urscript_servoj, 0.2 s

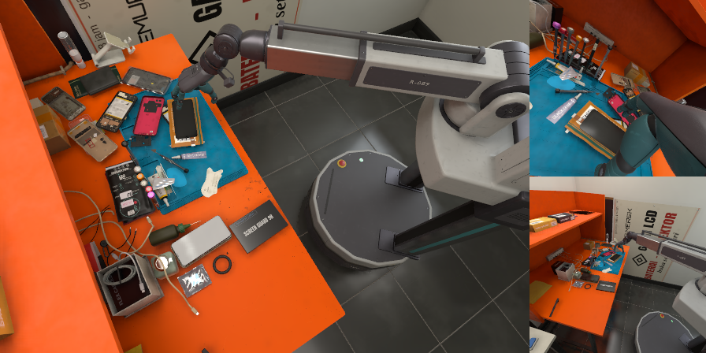R joints -5 85 198 18 -53 -28, 811 122 884, -3 2 -100, 89 45 -1, 92, tips 15 -6 122, 24 100 120, 6 101 123, -8 31 78, -18 32 70. Torso joints 638. Camera 527 648 1670, 2 -41 -91, -96 -25 9
servoj([-0.0786, 1.4921, 0.198, 0.3158, -0.9267, -0.4914])
rq_move(4)
set_thumb([0.015, -0.006, 0.122])
set_index([0.024, 0.100, 0.120])
set_middle([0.006, 0.101, 0.123])
set_ring([-0.008, 0.031, 0.078])
set_little([-0.018, 0.032, 0.070])
set_torso([0.638])

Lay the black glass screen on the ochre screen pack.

halt
